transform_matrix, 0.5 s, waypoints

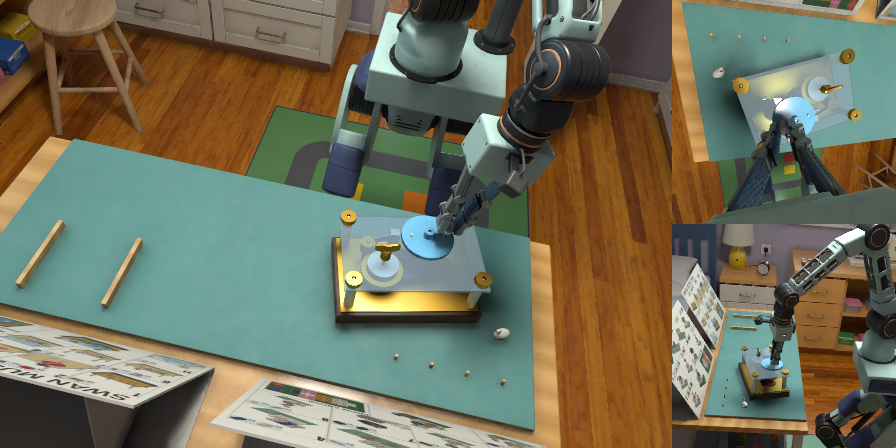R 439 89 154, 6 -20 -98, 26 -94 21, 15. Base. Camera 980 -31 772, -61 -7 -79, -22 97 9
matrix: 0.965 0.257 0.062 0.439 0.264 -0.943 -0.201 0.089 0.007 0.210 -0.978 0.154; gripper: 0.015
base: 0.000 0.000 0.000

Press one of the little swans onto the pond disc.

matrix: 0.964 0.257 0.064 0.439 0.265 -0.943 -0.200 0.090 0.009 0.210 -0.978 0.139; gripper: 0.000
